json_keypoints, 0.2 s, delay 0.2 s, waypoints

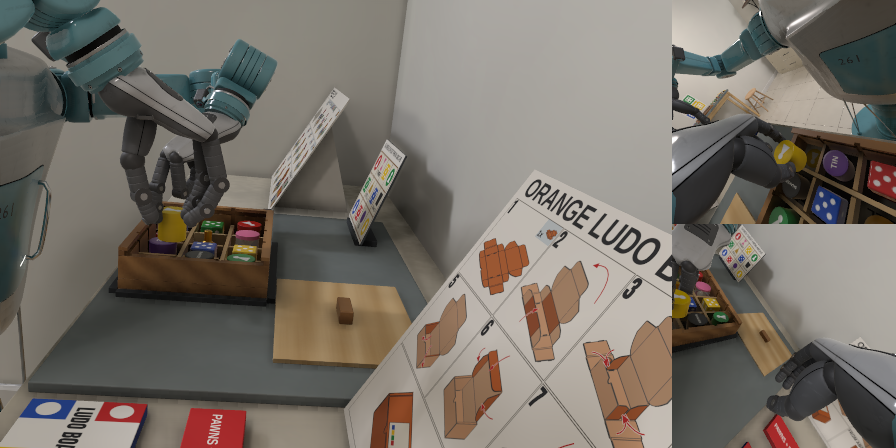R 456 -320 185, 0 -1 -100, 94 34 0, 22, tips 15 29 124, 21 65 125, 4 65 125. L 433 -66 120, 0 0 -100, 55 84 0, 9, tips 15 -43 122, 21 -94 125, 5 -40 64. Base. Camera 557 -915 347, 10 96 -26, 99 -8 10
{"right": {"points": [455.6, -319.0, 305.2, 436.4, -326.7, 185.2, 475.5, -312.6, 185.3], "thumb": [15.2, 28.7, 124.4], "index": [20.7, 65.3, 125.1], "middle": [4.1, 65.2, 125.4]}, "left": {"points": [433.0, -66.0, 239.6, 441.0, -53.9, 119.6, 425.1, -78.0, 119.6], "thumb": [15.2, -43.2, 122.1], "index": [20.9, -93.8, 125.4], "middle": [5.3, -40.4, 64.0]}, "base": [0.0, 0.0, 0.000]}

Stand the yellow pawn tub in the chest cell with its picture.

{"right": {"points": [455.4, -318.9, 305.2, 436.6, -326.5, 185.2, 474.8, -312.0, 185.3], "thumb": [15.3, 28.6, 124.5], "index": [21.7, 65.3, 125.1], "middle": [4.1, 65.5, 125.4]}, "left": {"points": [417.8, -71.8, 216.1, 423.8, -63.7, 96.1, 411.6, -79.5, 96.1], "thumb": [15.8, -46.2, 121.3], "index": [20.7, -91.5, 125.8], "middle": [5.3, -39.7, 64.4]}, "base": [0.0, -0.1, 0.000]}
